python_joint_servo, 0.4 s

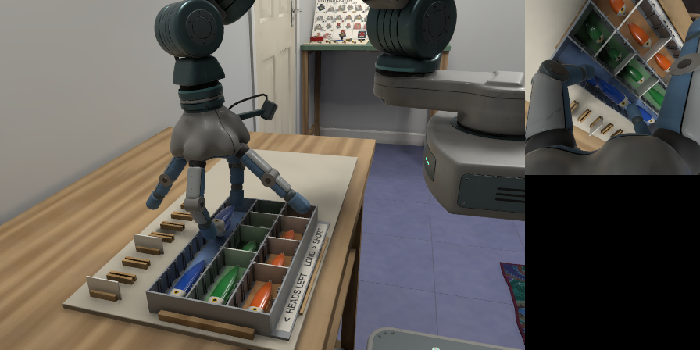R joints 15 -62 35 99 -8 49 -35, 466 264 65, -11 1 -99, 5 100 0, 78, tips 0 -48 157, 122 0 140, 0 49 158, -121 0 141. Torso joints 572. Base. Camera 235 796 370, 28 -88 -39, -96 -29 -4
arm.servo_j([0.267, -1.081, 0.618, 1.727, -0.134, 0.863, -0.609])
arm.gripper.move(0.078)
arm.move_thumb(0.000, -0.048, 0.157)
arm.move_index(0.122, 0.000, 0.140)
arm.move_middle(0.000, 0.049, 0.158)
arm.move_ring(-0.121, 0.000, 0.141)
torso.move(0.572)
base.move(0.000, 0.000, 0.000)

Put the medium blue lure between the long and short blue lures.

arm.servo_j([0.265, -1.082, 0.660, 1.735, -0.127, 0.812, -0.614])
arm.gripper.move(0.062)
arm.move_thumb(0.000, -0.046, 0.157)
arm.move_index(0.120, 0.000, 0.142)
arm.move_middle(0.000, 0.045, 0.157)
arm.move_ring(-0.119, 0.000, 0.142)
